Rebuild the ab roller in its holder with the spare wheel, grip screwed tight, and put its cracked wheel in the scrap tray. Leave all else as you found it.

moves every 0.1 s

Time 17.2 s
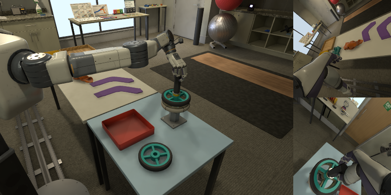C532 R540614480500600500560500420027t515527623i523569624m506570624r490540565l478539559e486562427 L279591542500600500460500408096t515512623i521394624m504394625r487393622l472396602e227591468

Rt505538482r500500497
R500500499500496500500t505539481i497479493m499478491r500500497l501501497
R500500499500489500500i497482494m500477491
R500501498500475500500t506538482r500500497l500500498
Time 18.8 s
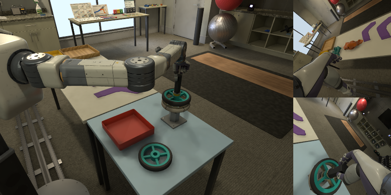C532 R539614480500600500535500593023t515528624i524563624m506569625r490543556l478542551e491564386 L279591542500600500460500408096t515512623i521394624m504394625r487393622l472396602e227591468

R505501499500457500500t497529488i498491497
R505501500501458500500
R505501500501459500500t497528489m500484494
R505501501500461500500t497524491i498493498m500486495
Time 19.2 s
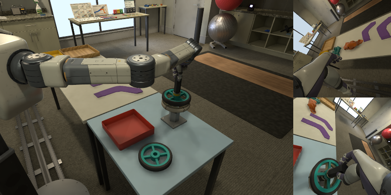C532 R539614479500600500477500597023t515528624i525564624m506569625r490543556l478542551e492567399 L279591542500600500460500408096t515512623i521394624m504394625r487393622l472396602e227591468

R504502502500474500500t498510497i499497499m500494498
R503502502500489500500t500499500i500501500m499500500
Rt499497500i500503500m500503500
R503502501500499500500t498496500i500504500m500505500
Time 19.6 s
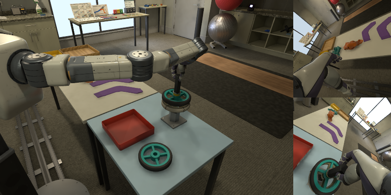C532 R539614480500600500455500589028t516526624i525566625m506571625r490543556l478542551e491567410 L279591542500600500460500408096t515512623i521394624m504394625r487393622l472396602e227591468

Rt499491500i499509500m500509500r500500503l500499503
Ri499509500m500506500r500499504
Rt500495500i498509500m500501500r500498507l501498506
Ri499503500
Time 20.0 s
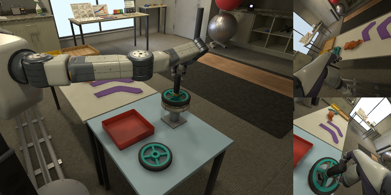C532 R540615480500600500455500589045t515518624i524577625m506578625r490542560l478540555e491567411 L279591542500600500460500408096t515512623i521394624m504394625r487393622l472396602e227591468

Ri500499501r499500503l500500503
R499499500500503500500t500500501r500500502l500500502
R499498501500510500500r500500502
R499498500500521499500
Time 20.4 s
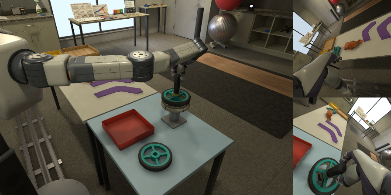C532 R540614480500600500460500592044t515517625i524576626m506576625r490541564l478539558e491567407 L279591542500600500460500408096t515512623i521394624m504394625r487393622l472396602e227591468

R499499499500534499500r500499501l500500501
R499499498500543500500r500499501
R499499499501545500500
R499499501501545500500
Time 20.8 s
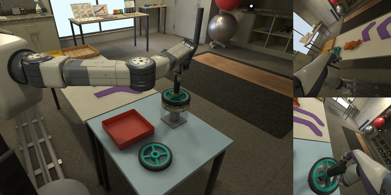C532 R540614479501600499513501599043t515518625i524576626m506576625r490540566l478539559e492566389 L279591542500600500460500408096t515512623i521394624m504394625r487393622l472396602e227591468

R499500502501543500500
R499500501501543500500
R500500500501543500500
R501500500501547500500
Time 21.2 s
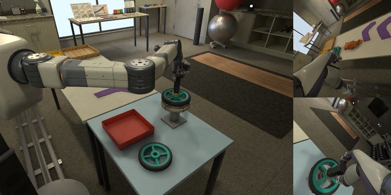C532 R539614480500600500567500574043t515518625i524576626m506576625r490540566l478539559e491565385 L279591542500600500460500408096t515512623i521394624m504394625r487393622l472396602e227591468

R500500501500551501500
R500500501500554500500
R501500501500555500500e501496542 Le500499500
R501501500499556500500
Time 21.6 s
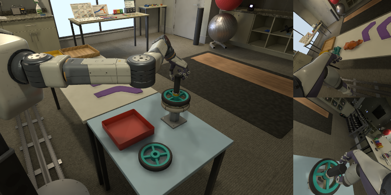C532 R539614480500600501598500519043t515518625i524576626m506576625r490540566l478539559e492565396 L279591542500600500460500408096t515512623i521394624m504394625r487393622l472396602e227591468

R500500500499556500500t500503500i500497500m500498501
R499501500499556501500t500506500i500494500m500491501
R500501500499556501500i500494499m500495500e487500560
R499501500499540501500t500506500i500494500m500494500
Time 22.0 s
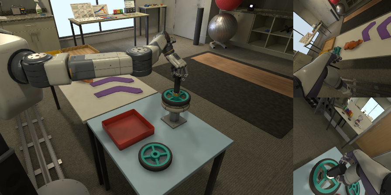C532 R540614480500600501577500436033t515522625i524570625m506570626r490540566l478539559e489565418 L279591542500600500460500408096t515512623i521394624m504394625r487393622l472396602e227591468

R499501500499519500500t501507499i499496500m500497499l501500500
Rt502518495i499491498m500492497r500501498l501500498
R500500499500499500500t503525492i498489496m500489495r500500497
R500500500500483501500t502521494i499490497m500490496r500500497l501500497
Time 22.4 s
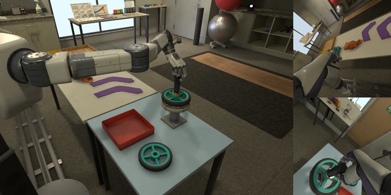C532 R539614480501600500565500424027t515526624i524567625m506568625r490540564l479540558e487565424 L279591542500600500460500408096t515512623i521394624m504394625r487393622l472396602e227591468

R500499500500461501500t501519495m500489497r500500497
R500499499500446500500i499490498r500500497l500500498
R500499498500442500500r500500497l500500498e510497441 Le499500500
R500500499500441500500t500517495i499491498m500491497r500500497l500500498
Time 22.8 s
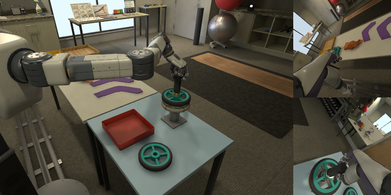C532 R539614480500600500598500480027t516525624i524567625m506568625r490540561l479540555e491564405 L279591542500600500460500408096t515512623i521394624m504394625r487393622l472396602e227591468

R499500500500442500500t500515496i499493498m500493497r500500497l500501498
R499500500501444500500t499512497i499494499m500494498l500501498
R500500500501447500500t499511498i499495499r500501498l500501498
R501500499501451500500t499510498i499496499m500495499l500501498
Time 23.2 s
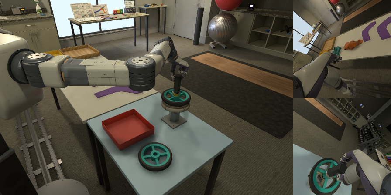C532 R539614480500600499583500555028t515524624i524567625m506568625r491540558l479541552e492565387 L279591542500600500460500408096t515512623i521394624m504394625r487393622l472396602e227590468

R502500500501454500500
R502500500500456500500t499509498r499501499l500501499
R501500500500457500500i499497499m500496498
R500500501501457501500r499502499e502501517
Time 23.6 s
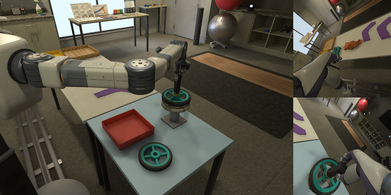C532 R539614480501600499534500594028t515524625i524567625m506568625r490541556l478542551e491566386 L279591542500600500460500408096t515512623i521394624m504394625r487393622l472396602e227590468

R501500500501457501500
R501500501500457500500t499511498i499495499m500494499
R501500501500457499500t499514497i499493499m500493498
R500500501500461499500t499510498i499495499m500495499
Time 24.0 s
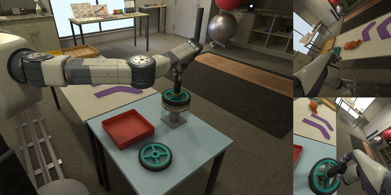C532 R539614480500600500475500597028t515524625i524567625m506568625r490543556l478542551e492568400 L279591542500600500460500408096t515512623i521394624m504394625r487393622l472396602e227590468

R499500500500476500500t500503499i500499499m500499499
R499501500t500498500i500502500m500502500
Rt500497500i500504500m500504500
R501500499500503499500t500495500i500506500m500506500
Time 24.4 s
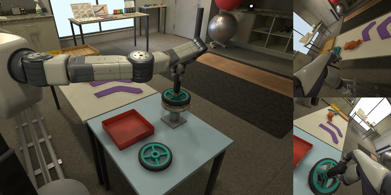C532 R539614480500600500455500589032t515522625i524569625m506570625r490543556l478542551e491568409 L279591542500600500460500408096t515512623i521394624m504394625r487393622l472396602e227590468

R501500500499518499500t500494500i500506500m500506500r500499502l500500503
R501500500500533500500t500496500r500498506l501498505e505497453
R500500499501540500500t500499500m500501500r500499504l501497505
R499499498501543500500r501497504l501498504
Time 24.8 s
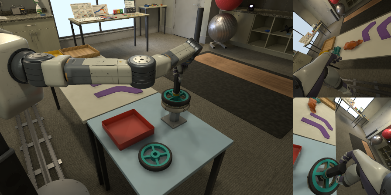C532 R540614480500600500491501600043t515517625i524575625m506576625r490541561l479540555e492567395 L279591542500600500460500408096t515512623i521394624m504394625r487393622l472396602e227590468

R499499500501543500500r500498503l500500503
R499500501501543500500r500499503l500500502
R499500502501542501500l500500502
R500500501501542501500r500500502
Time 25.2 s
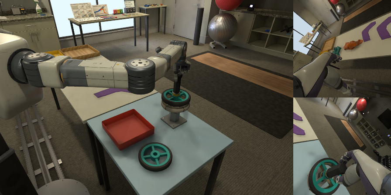C532 R539614480500600500549500587042t515518625i524575625m506576625r490539564l478539558e491566385 L279591542500600500460500408096t515512623i521394624m504394625r487393622l472396602e227590468

R501500500500544500500r500501502
R500500500500547500500e502495515 Le500500501
R500500501500551500500
R501499501500555500500
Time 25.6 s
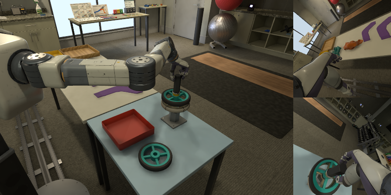C532 R539614480500600501592500539042t515518625i524575625m506576625r490540566l478539559e492564390 L279591542500600500460500408096t515512623i521394624m504394625r487393622l472396602e227590468

R501500501499558500500
R500500501499559500500e496497555
R500501500499559500500t500505500i500495500m500495500
R500500500499558500500
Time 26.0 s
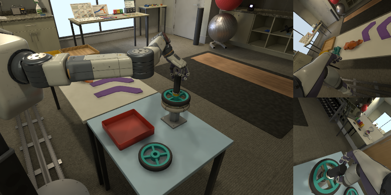C532 R540613480501600501591500459040t515519625i524574625m506574625r490540566l478539559e491564410 L279591542500600500460500408096t515512623i521394624m504394625r487393622l472396602e227590468

R499501500499549501500t500505500i500495500m500495500
R498501500500527501500t499500500
Rt501510498i499496499m500495498r500500499
Rt502521495i499491498m500491497r500500497l501500497
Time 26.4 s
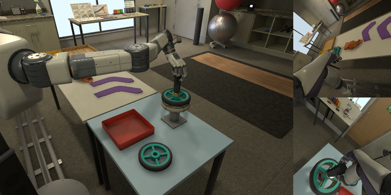C532 R539614480501600501565500424033t515522625i524569625m506570625r490540566l478539559e487565423 L279591542500600500460500408096t515512623i521394624m504394625r487393622l472396602e227590468

R500500500499489501500t502518495i499493498m500492497e503496489 Le500500500
R500500501499467500500t502518495i499492498m499491497r500500497
R500500500500450500500t501519494i499490497r500500497l501500498
R500500498500442500500t501521493i499489497m500490496l500500498
